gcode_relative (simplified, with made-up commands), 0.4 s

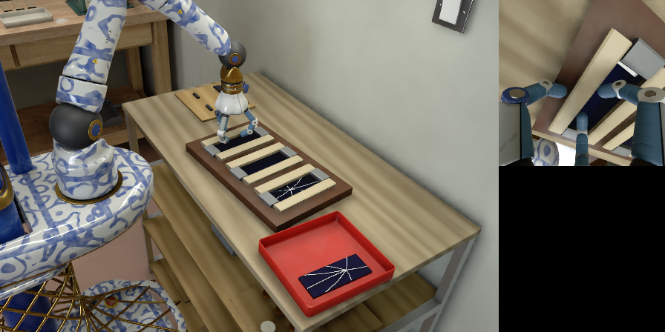R 478 -1 872, -1 -1 -100, 3 -100 1, 51, tips 0 -33 134, 29 17 134, -29 17 134. Base. Camera -147 -930 1592, 48 64 -59, 81 -58 3

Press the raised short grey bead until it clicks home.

G91 G1 X0.2 Y-0.7 Z10.3 A0.0 B0.0 C0.0 S50.5
